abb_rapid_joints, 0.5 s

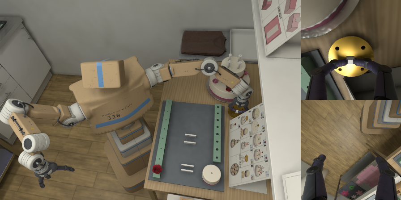R joints 0 146 13 105 -74 55 33, 306 -432 287, 0 0 -100, 0 100 0, 126, tips 0 -74 146, 0 74 147. L joints -57 125 11 56 -48 42 -46, 366 654 17, 0 0 -100, 79 61 0, 14, tips 0 15 130, 0 -16 130. Torso joints 376. Base. Camera 863 -104 1322, -55 20 -81, 48 87 -11
T_ROB_R: MoveAbsJ [-0.2,146.4,13.3,105.2,-73.8,54.8,32.9], vmax, fine, tool0;
T_ROB_R: g_MoveTo 126.1;
T_ROB_R: Set_thumb [0.0,-74.4,146.1];
T_ROB_R: Set_index [0.0,73.6,146.7];
T_ROB_L: MoveAbsJ [-57.3,125.2,11.2,56.5,-47.8,41.6,-45.6], vmax, fine, tool0;
T_ROB_L: g_MoveTo 14.2;
T_ROB_L: Set_thumb [0.0,15.1,129.8];
T_ROB_L: Set_index [0.0,-15.7,130.2];
Set_torso [375.8];
Set_base [0.0,0.0,0.0];

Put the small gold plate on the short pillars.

T_ROB_L: MoveAbsJ [-44.8,123.6,7.5,64.9,-54.6,38.1,-47.5], vmax, fine, tool0;
T_ROB_L: g_MoveTo 0.3;
T_ROB_L: Set_thumb [0.0,13.2,129.0];
T_ROB_L: Set_index [0.0,-12.2,128.0];
Set_base [0.1,-0.1,0.0];
